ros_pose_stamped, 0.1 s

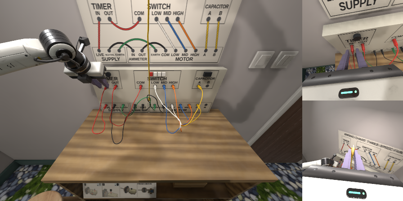R 425 14 1534, 87 37 -31, 39 -92 1, 12. L 624 255 1090, 64 1 -77, 2 -100 0, 27. Base. Head 1 35. Camera 159 1 1324, 82 1 -57, 2 -100 0
right_pose: {position: {x: 0.4253, y: 0.0143, z: 1.5339}, orientation: {x: -0.793, y: -0.163, z: -0.575, w: 0.115}}
right_gripper: {position: 0.0121}
left_pose: {position: {x: 0.6237, y: 0.2548, z: 1.0898}, orientation: {x: -0.940, y: -0.007, z: -0.342, w: 0.004}}
left_gripper: {position: 0.0271}
base: {forward: 0.0000, left: 0.0000, turn_left: 0.000}
head: {pan: 0.016, tilt: 0.610}

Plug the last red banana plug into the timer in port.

right_pose: {position: {x: 0.4245, y: 0.0142, z: 1.5344}, orientation: {x: -0.793, y: -0.163, z: -0.575, w: 0.115}}
right_gripper: {position: 0.0000}
left_pose: {position: {x: 0.5891, y: 0.2380, z: 1.1099}, orientation: {x: -0.940, y: 0.038, z: -0.338, w: -0.013}}
base: {forward: 0.0001, left: 0.0000, turn_left: 0.000}
